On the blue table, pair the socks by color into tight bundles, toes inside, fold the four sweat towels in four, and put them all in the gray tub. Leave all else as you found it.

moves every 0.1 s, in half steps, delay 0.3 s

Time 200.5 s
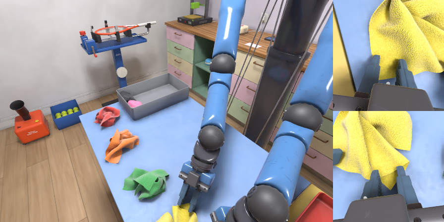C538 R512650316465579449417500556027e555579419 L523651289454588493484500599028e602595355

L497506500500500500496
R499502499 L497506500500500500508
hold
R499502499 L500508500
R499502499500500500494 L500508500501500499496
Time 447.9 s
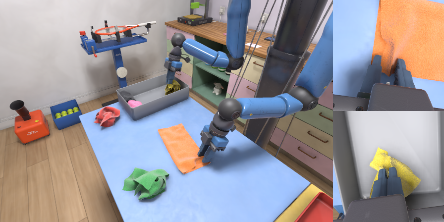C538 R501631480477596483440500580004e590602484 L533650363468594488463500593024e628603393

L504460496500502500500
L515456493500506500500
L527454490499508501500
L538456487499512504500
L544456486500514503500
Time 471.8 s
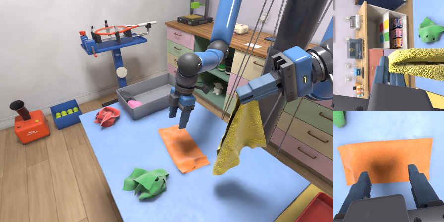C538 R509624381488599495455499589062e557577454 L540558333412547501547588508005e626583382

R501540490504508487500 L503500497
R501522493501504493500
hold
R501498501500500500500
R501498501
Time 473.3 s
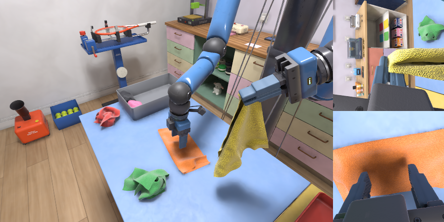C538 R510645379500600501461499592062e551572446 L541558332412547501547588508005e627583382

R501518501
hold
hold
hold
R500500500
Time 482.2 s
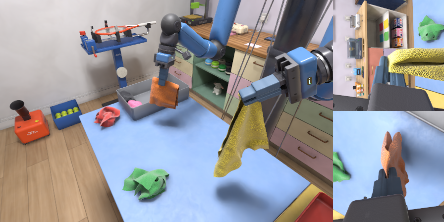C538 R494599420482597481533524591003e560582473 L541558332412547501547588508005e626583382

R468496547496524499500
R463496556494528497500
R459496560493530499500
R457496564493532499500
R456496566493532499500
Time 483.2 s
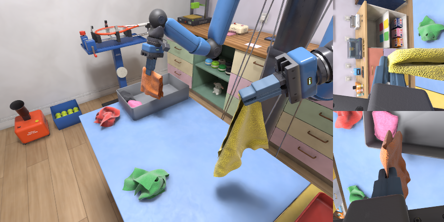C538 R477597446476595481569530566003e555582479 L541558332412547501547588508005e626583382

R471516542497508503500
R472528540499504504500
R474540536497502506500
R478546532496502504500
R485546522496504504500
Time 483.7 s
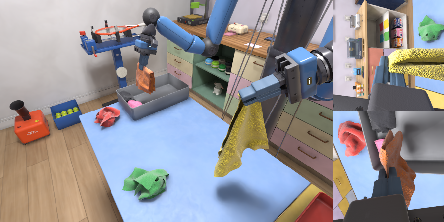C538 R467600459473594481577533555003e553581482 L541558332412547501547588508005e626583382

R492542511496504507500
R497538506495502511500
R501536501490500516500
R503534500488500519500
R501532501486500520500
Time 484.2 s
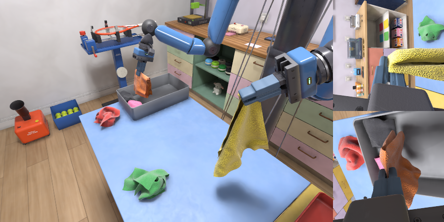C538 R462613465467591477576540551003e558583484 L541558332412547501547588508005e626583382

R501528501488500519500
R501522501490502516500
hold
R500502500499500501500
hold
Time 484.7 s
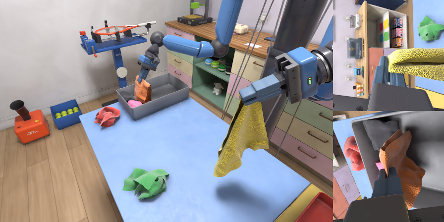C538 R463621466453582468568557546003e570584485 L541558332412547501547588508005e626583382

hold
hold
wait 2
R504506501497500503500
R506512503
R506518506497500503500
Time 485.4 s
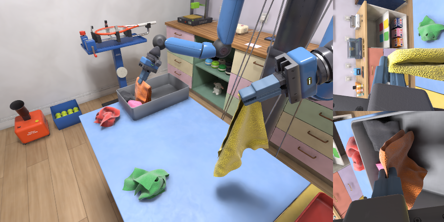C538 R463622466452581467567558545003e571584485 L541558332412547501547588508005e626583382

R507518507497500506500
R510516507
R513514507
R517512511
R520510514
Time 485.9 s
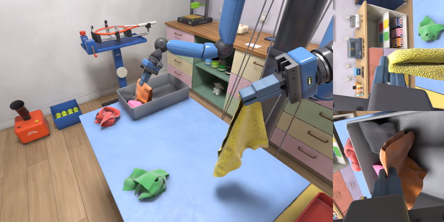C538 R465627467449579465565562544003e575584485 L541558332412547501547588508005e626583382

R520506514
R521506512
R523504514501500499500
R522502515
R522502515501500496500
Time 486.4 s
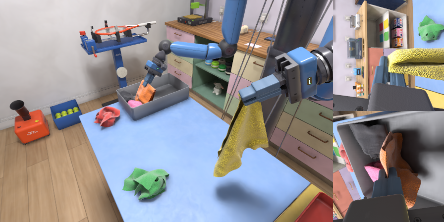C538 R470629470449579465565562544003e580584485 L541558332412547501547588508005e626583382

R520502514501500496500
R519502512503500497500
R517502511503500497500
R514502511
R511502508500502497500
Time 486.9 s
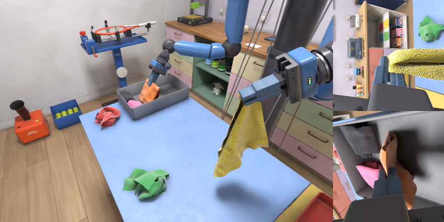C538 R475630474451580466567559545003e584584484 L541558332412547501547588508005e626583382

R507500504
R501500501500500500500
R500500500
hold
hold
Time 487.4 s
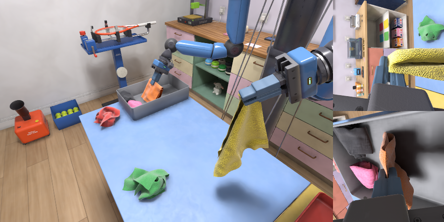C538 R478630476452582468568558545003e585584484 L541558332412547501547588508005e626583382

hold
hold
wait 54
R504502504501500499500
R509506505
R511510508501500499500
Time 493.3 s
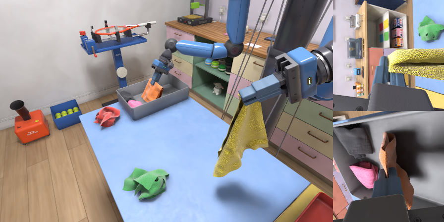C538 R478630476452582468568557546003e585584484 L541558332412547501547588508005e626583382

R514512508503500497500
R516512510503500497500
R516512510501500496500
R514514511503500494500
R513514510504500496500
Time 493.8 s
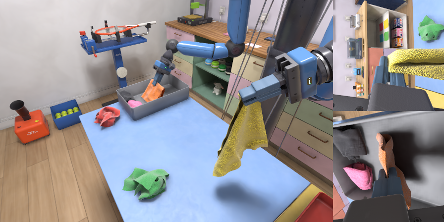C538 R482634479455584469569555547003e587583483 L541558332412547501547588508005e626583382

R511512508504500496500
R509510505
hold
hold
hold
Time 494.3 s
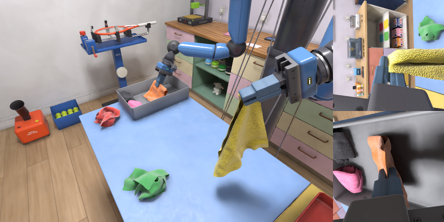C538 R485637481458586472571551549003e588583483 L541558332412547501547588508005e626583382

hold
hold
hold
hold
R501500501
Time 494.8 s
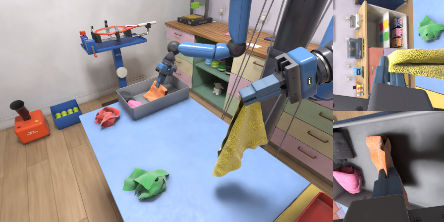C538 R485637481458586472571551549003e588583483 L541558332412547501547588508005e626583382

hold
hold
hold
hold
hold
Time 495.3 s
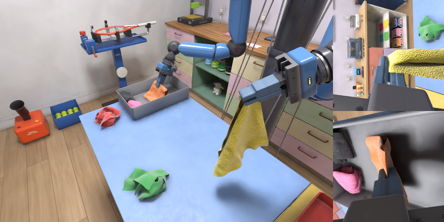C538 R485637481458586472571551549003e588583483 L541558332412547501547588508005e626583382

hold
hold
hold
hold
hold
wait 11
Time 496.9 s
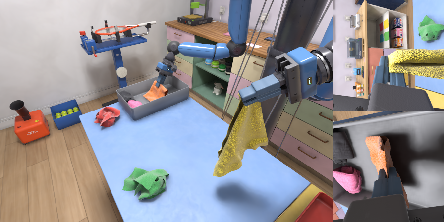C538 R485637481458586472571551549003e588583483 L541558332412547501547588508005e626583382

hold
hold
hold
hold
hold
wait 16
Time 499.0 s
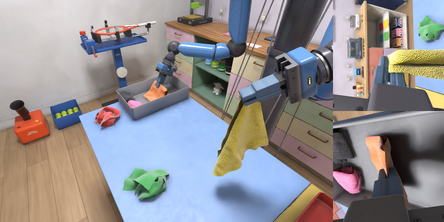C538 R485637481458586472571551549003e588583483 L541558332412547501547588508005e626583382

hold
hold
hold
hold
hold
hold
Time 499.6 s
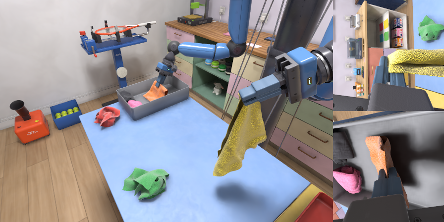C538 R485637481458586472571551549003e588583483 L541558332412547501547588508005e626583382

hold
hold
hold
hold
hold
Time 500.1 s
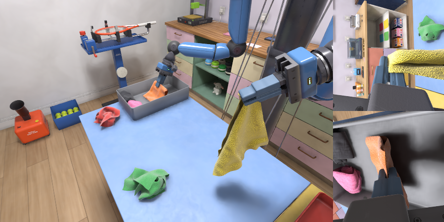C538 R485637481458586472571551549003e588583483 L541558332412547501547588508005e626583382

hold
R500500500500500497500
R503504503503500494500
R509508505505502491500
R510512507508502489500
R510514507508500486500
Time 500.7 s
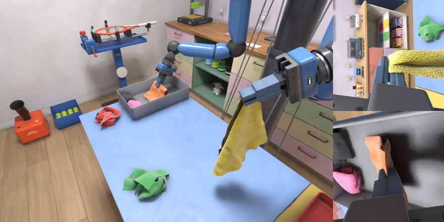C538 R486638481460588473573548549003e588583483 L541558332412547501547588508005e626583382

R511516508508500486500
R513520510510500487500
R513520510508500489500
R513520507507500487500
R509520505508500489500
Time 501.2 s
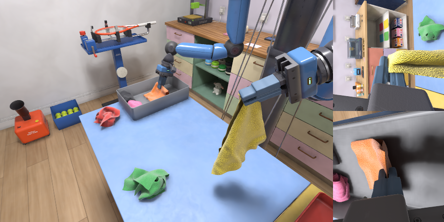C538 R488642483470593480578536552003e585584484 L541558332412547501547588508005e626583382

R507520504507500490500
R507518504505500491500
R504514504505500491500
hold
hold
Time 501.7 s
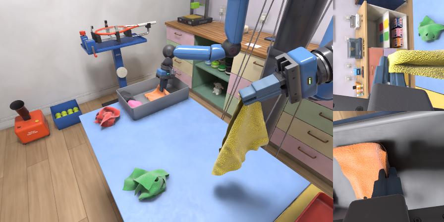C538 R491648485481597487581523554003e582584485 L541558332412547501547588508005e626583382

hold
hold
R503500500501500499510
R503500500501500499507
R501500501501500499500
R503500503503500497512
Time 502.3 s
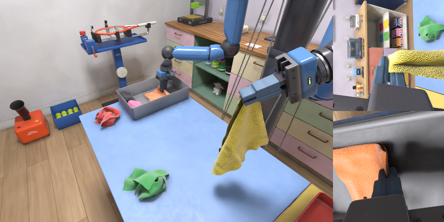C538 R491648485482598488581521554003e581584485 L541558332412547501547588508005e626583382

R503498503
R504498501501500496510
R504498501503500494500
R503498503504500496506
R504498504504500496500
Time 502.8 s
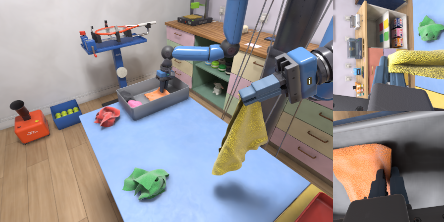C538 R492648485485598490582518555019e580584485 L541558332412547501547588508005e626583382

R507496504504500493503
R513492507507500490500
R514486511508500489500
R513478510507500487500
R510472507507500490500
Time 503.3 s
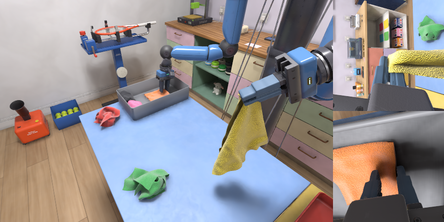C538 R494647487491599494583510556028e579584485 L541558332412547501547588508005e626583382

R507460504504498493500
R503450503501496496503
R500446500501492499500
R499444496500490500500
R494444492497484503500
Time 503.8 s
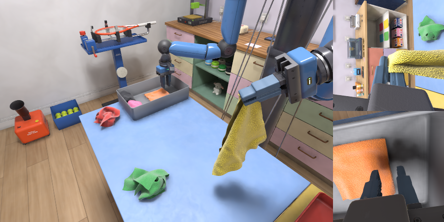C538 R496638488499600499582501557028e577584485 L541558332412547501547588508005e626583382

R490446487496476504500
R487450485494472506500
R487454485492472506500
R488460486493476504500
R490468487496480504500
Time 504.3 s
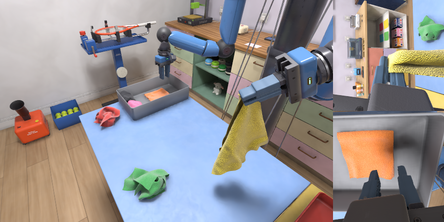C538 R494621485495600495568507573031e574584485 L541558332412547501547588508005e626583382

R496484493
R499496499499498501500
hold
hold
hold
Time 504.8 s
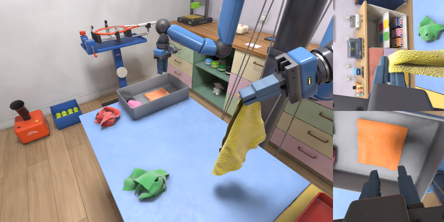C538 R492616483493599492559511580031e571584485 L541558332412547501547588508005e626583382

hold
hold
hold
hold
hold
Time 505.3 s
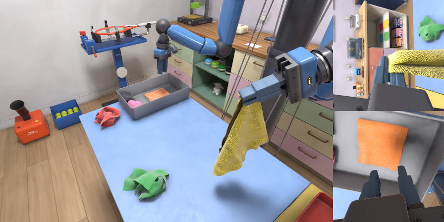C538 R492616483493599491559511580031e572584485 L541558332412547501547588508005e626583382

hold
hold
hold
hold
hold
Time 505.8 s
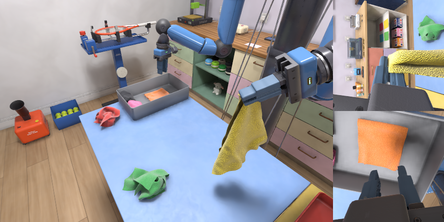C538 R492616483493599491559511580031e572584485 L541558332412547501547588508005e626583382

hold
hold
hold
hold
hold
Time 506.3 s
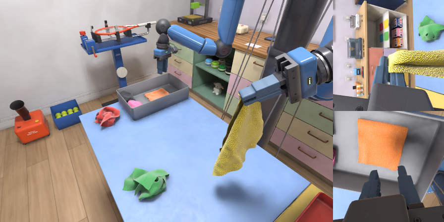C538 R492616483493599491559511580031e572584485 L541558332412547501547588508005e626583382

hold
hold
hold
hold
hold
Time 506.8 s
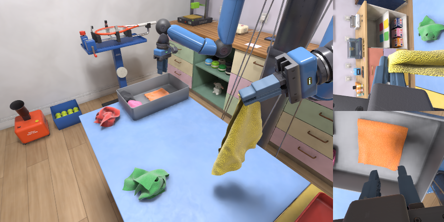C538 R492616483493599491559511580031e572584485 L541558332412547501547588508005e626583382

hold
hold
hold
hold
hold
hold
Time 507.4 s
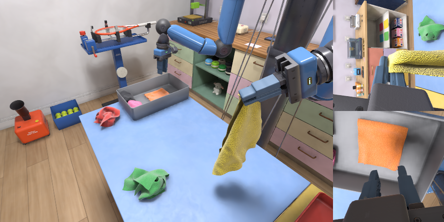C538 R492616483493599491559511580031e572584485 L541558332412547501547588508005e626583382

hold
hold
hold
hold
hold
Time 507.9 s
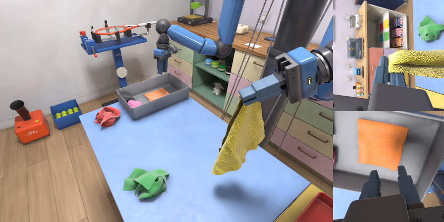C538 R492616483493599491559511580031e572584485 L541558332412547501547588508005e626583382

hold
R497492489503492503500 L499498504
R493482479506484508500 L496498507
R492478473507480513500 L495500509500502500500
R491476469509478514500 L495500509
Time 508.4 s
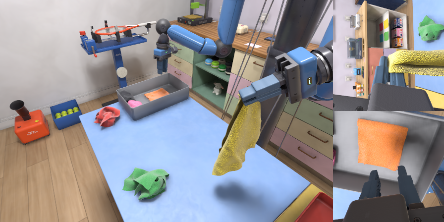C538 R492615481492599493555511583031e571584485 L541558333412547501547588508005e626583382

R489474465510476515500 L493500510
R489474465512474517500 L495498511
R491478463512474517500 L493498513
R492482465509472517500 L493498513
R494488466506472517500 L492498511
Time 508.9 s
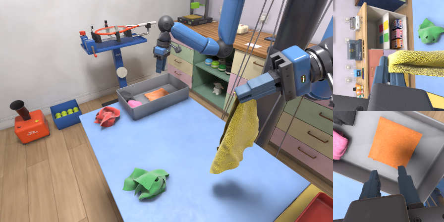C538 R489608473480598498536509593031e573584485 L539558335412547502547588508005e626583383

R497494469505472515500 L492500511
R499498469502472513500 L493500513
R501500470499470513500 L493500513
R501500470496468513500 L492500514
R499500472496468513500 L492498514
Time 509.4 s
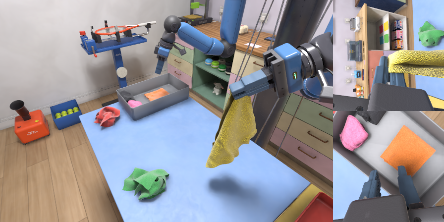C538 R488606463465594496505507600031e578584486 L537558339412547502547588508005e626583384

R501500473496468513500 L492498514
R502500472496468513500 L490500513
R504500470499468513500 L490500513
R504502470499468513500 L492498514
R504502470496468513500 L492498514
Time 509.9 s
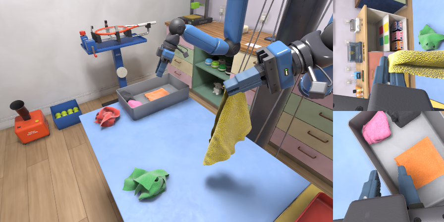C538 R488606455457588481473508596031e584584488 L534558343412547502547588508005e627583386

R504502470496468513500 L490500516
R507500470496468513500 L490500516
R507500470496468513500 L492498514
R507502470497468514500 L492500514
R508502469497468511500 L492500514
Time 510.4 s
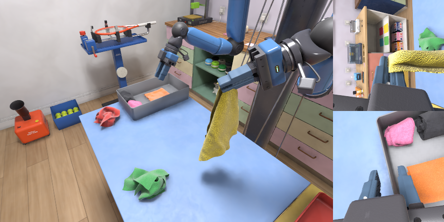C538 R490606447455583466447506584031e588583489 L532558346412547502547588508005e627583387

R511502469496468510500 L490500513
R511502466493470510500 L492500511
R513504463489470509500 L492500514
R515504462487468507500 L492498514
R518506459486466506500 L492498514
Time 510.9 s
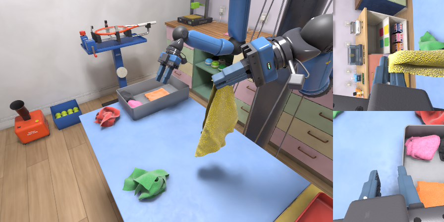C538 R492607437460575448422501562031e590583490 L529558350412547502547588508005e626583388

R520506456485466505500 L490500513
R522508454485468505500 L490500513
R523508453486468506500 L492500514
R522508454486468506500 L493500513
R522508457487470504500 L493500513
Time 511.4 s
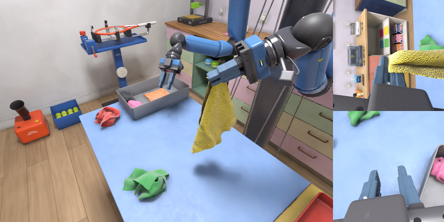C538 R498609425476565428406503534031e588583489 L526558354412547502547588508005e626583389

R520508461489472503500 L492498511
R518506464489476503500 L493498510
R514504469490480504500 L495500509
R511504477493484504500 L496500507
R507502490496490501500
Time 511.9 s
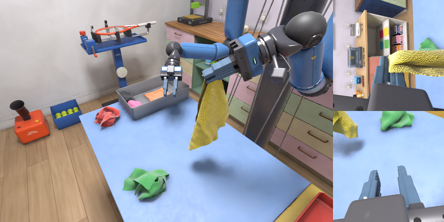C538 R503611415493556417400502510031e583584488 L524558357412547502547588508005e626583389

R503500497
hold
hold
hold
hold
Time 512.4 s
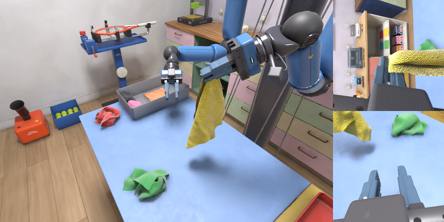C538 R504612411499553415400500502031e581584487 L524558358412547502547588508005e626583390

hold
hold
hold
hold
hold
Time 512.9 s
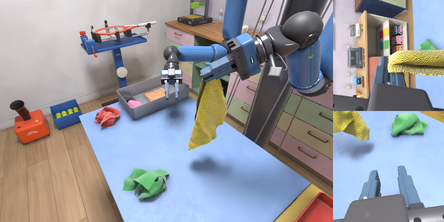C538 R504612411499553415400500502031e581584487 L524558358412547502547588508005e626583390

hold
hold
hold
hold
hold
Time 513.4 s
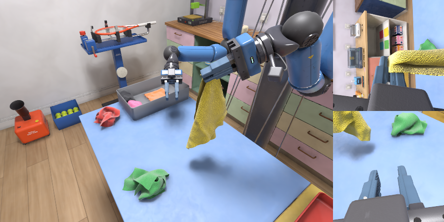C538 R504612411499553415400500502031e581584487 L524558358412547502547588508005e626583390

hold
hold
hold
hold
hold
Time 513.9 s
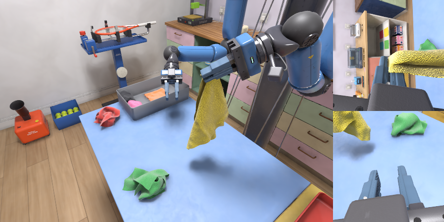C538 R504612411499553415400500502031e581584487 L524558358412547502547588508005e626583390

hold
hold
hold
hold
hold
hold
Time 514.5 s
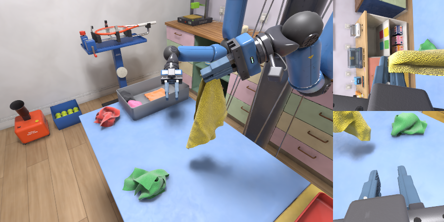C538 R504612411499553415400500502031e581584487 L524558358412547502547588508005e626583390

hold
hold
hold
hold
hold
